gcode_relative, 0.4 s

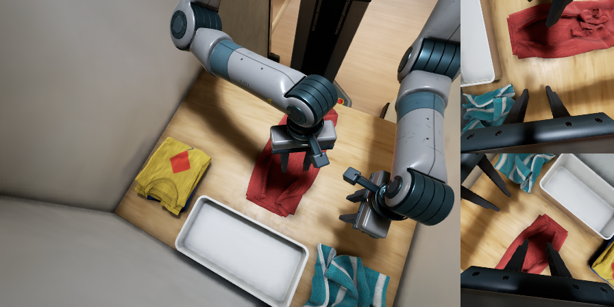R 590 10 176, 15 6 -99, 36 -93 0, 46. L 651 171 132, -1 -8 -100, -99 15 0, 46. Camera 789 -23 812, -27 -21 -94, -31 94 -12

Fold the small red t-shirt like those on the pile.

T1 G91 G1 X45.6 Y-17.7 Z10.0 A-2.2 B-1.5 C13.7 S46.3
